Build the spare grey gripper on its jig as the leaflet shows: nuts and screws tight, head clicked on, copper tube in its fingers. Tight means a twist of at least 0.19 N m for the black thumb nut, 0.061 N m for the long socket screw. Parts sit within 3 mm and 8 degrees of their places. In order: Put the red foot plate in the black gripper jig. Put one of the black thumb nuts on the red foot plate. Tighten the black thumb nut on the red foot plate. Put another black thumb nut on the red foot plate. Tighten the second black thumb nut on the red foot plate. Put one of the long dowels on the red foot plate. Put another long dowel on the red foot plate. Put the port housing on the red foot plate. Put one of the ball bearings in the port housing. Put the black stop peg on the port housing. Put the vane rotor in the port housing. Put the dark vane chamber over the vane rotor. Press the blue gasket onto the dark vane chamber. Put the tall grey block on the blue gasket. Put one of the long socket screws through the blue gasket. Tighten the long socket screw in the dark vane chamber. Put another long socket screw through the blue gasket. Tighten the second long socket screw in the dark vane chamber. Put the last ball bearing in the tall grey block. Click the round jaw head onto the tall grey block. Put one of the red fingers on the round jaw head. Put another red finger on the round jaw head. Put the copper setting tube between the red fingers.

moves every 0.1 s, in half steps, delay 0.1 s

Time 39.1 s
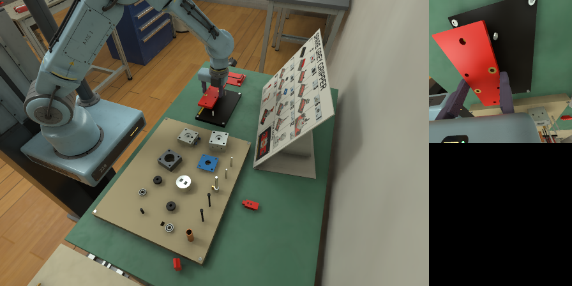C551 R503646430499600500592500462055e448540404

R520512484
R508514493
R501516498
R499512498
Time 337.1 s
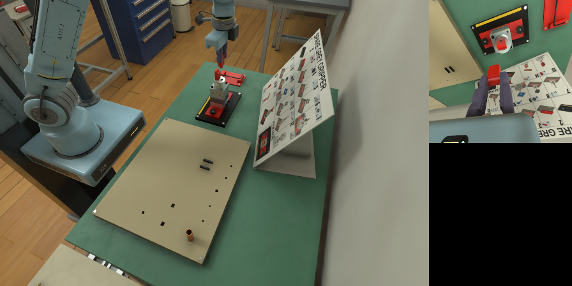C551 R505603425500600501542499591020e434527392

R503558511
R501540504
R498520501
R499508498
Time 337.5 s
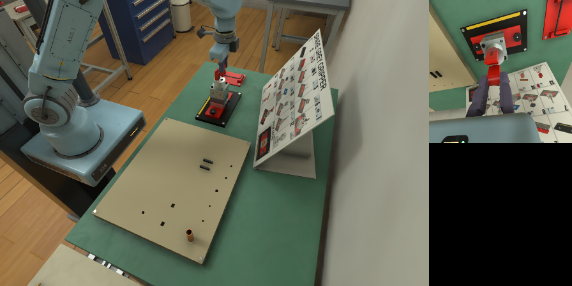C551 R506615429500600501539499592020e440530394

hold
R500500500
hold
R500500500
hold
R498504501
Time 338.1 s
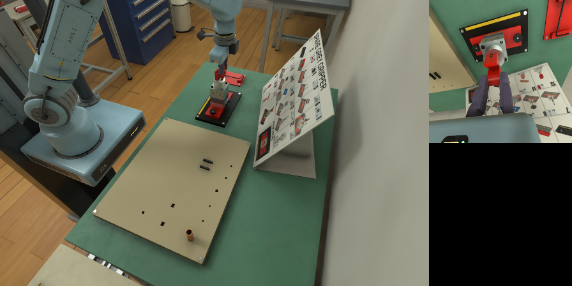C551 R506616429500600501539499592020e440531394

R494506502
R496506501
R498504501
R500510500
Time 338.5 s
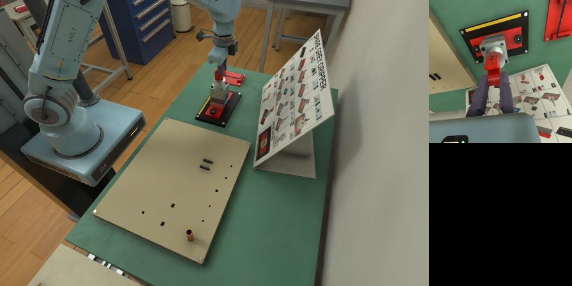C551 R505617429500600501539499592020e440530394

R500514500
R500514500
R500514500
hold
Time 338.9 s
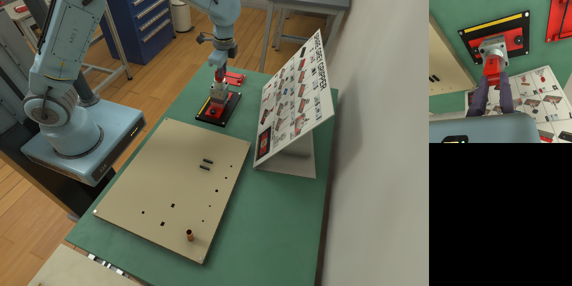C551 R505619429500600501539499592020e441531394

hold
hold
R500504500500500500514
R500504500500500500507
hold
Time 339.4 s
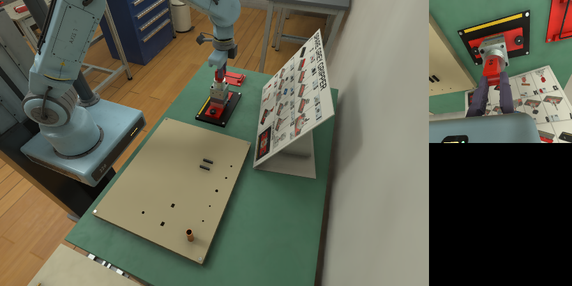C551 R505620429500600501539500592020e441531394

hold
hold
R502496501
R503490503
R501466502
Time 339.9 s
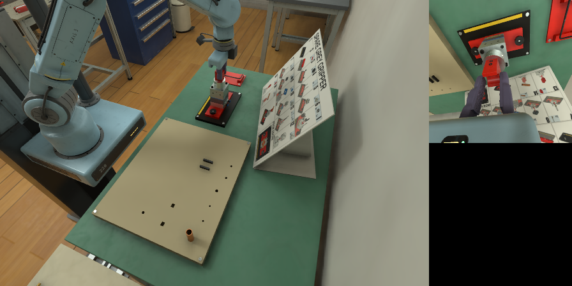C551 R505620429500600501539499592027e441531394

R498444492
R493450456500502500500
R489472420500504500500
R484498398500506500500
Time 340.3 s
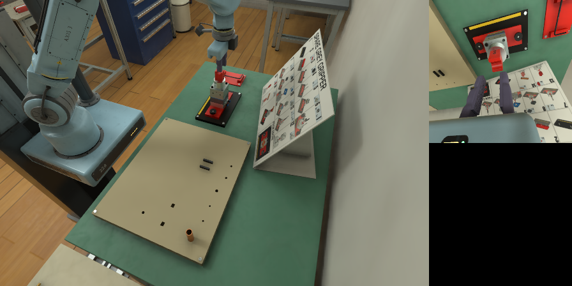C551 R505611426500600500540500592027e437528392

R482514397501506502497
R483520394501506502500
R484520396500506500500
R481522393498506501500
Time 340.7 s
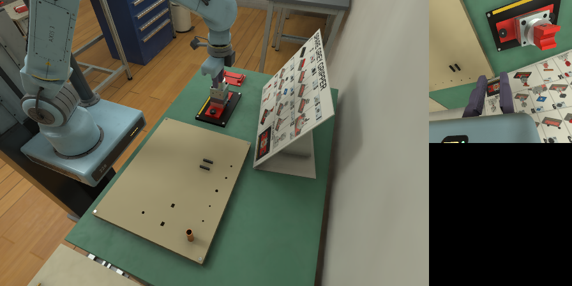C551 R501612403500600501544499590024e431524383

R483522394498506501500
R483520394500506500500
R481520395500506500500
R481520395500506500500e493502454
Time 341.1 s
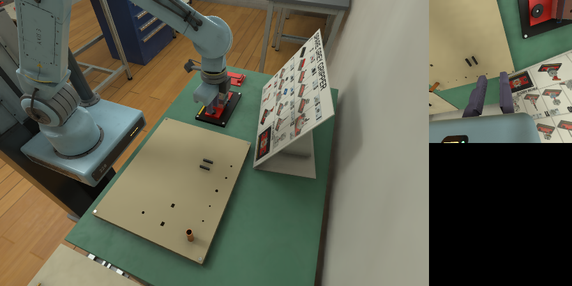C551 R497617379500600501548500588024e428523374

R483522394498506501500e496506451
R483522393498506501500
R483522394500506500500
R484520396500506500500
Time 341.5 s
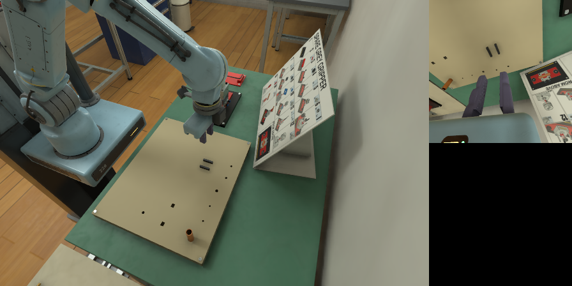C551 R494622356499600500552500586024e427524364

R484520396498506501500
R482520397498506501500
R481522395500506500500
R483522394500506500500
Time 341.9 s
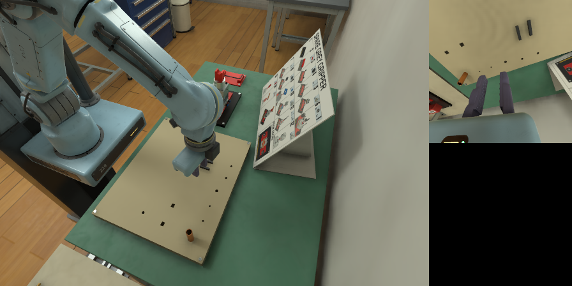C551 R490626333499600500555500583024e428527354

R484520396498506501500
R483522401498506501500
R484524413500504500500
R491526442
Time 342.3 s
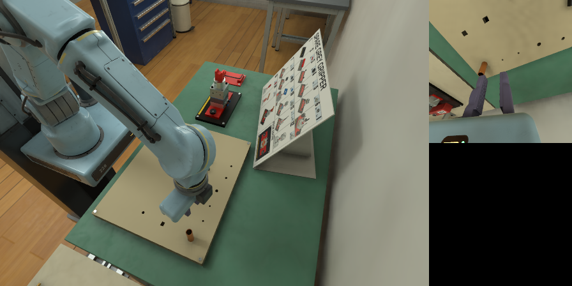C551 R486631310499600500559500581024e429533342

R495528470500502500500
R500518492
R499508496
hold
